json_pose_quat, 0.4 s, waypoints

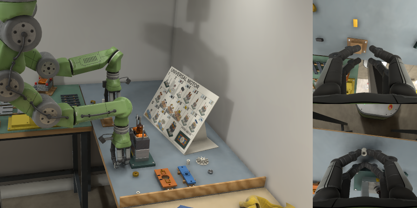R 430 -93 822, 0 0 -100, -14 99 0, 8, tips 18 -13 146, 18 11 146, -18 5 146, -18 -6 146. L 469 269 910, 0 0 -100, 10 -99 0, 19, tips 18 17 146, 18 -17 146, -18 -17 146, -18 17 147. Base. Camera 123 -1384 1703, 30 86 -42, 95 -30 7
{"right": {"position": [0.430, -0.093, 0.822], "rotation": [0.002, 0.070, -0.998, 0.000], "gripper": 0.008, "thumb": [0.018, -0.013, 0.146], "index": [0.018, 0.011, 0.146], "middle": [-0.018, 0.005, 0.146], "ring": [-0.018, -0.006, 0.146]}, "left": {"position": [0.469, 0.269, 0.910], "rotation": [0.001, 0.999, 0.052, -0.001], "gripper": 0.019, "thumb": [0.018, 0.017, 0.146], "index": [0.018, -0.017, 0.146], "middle": [-0.018, -0.017, 0.146], "ring": [-0.018, 0.017, 0.147]}, "base": [0.000, 0.000, 0.000]}

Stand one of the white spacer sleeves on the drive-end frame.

{"right": {"position": [0.431, -0.092, 0.892], "gripper": 0.000, "thumb": [0.018, -0.007, 0.144], "index": [0.018, 0.002, 0.143], "middle": [-0.018, -0.002, 0.142], "ring": [-0.018, 0.002, 0.142]}, "left": {"gripper": 0.018, "thumb": [0.018, 0.017, 0.147], "ring": [-0.018, 0.018, 0.147]}}
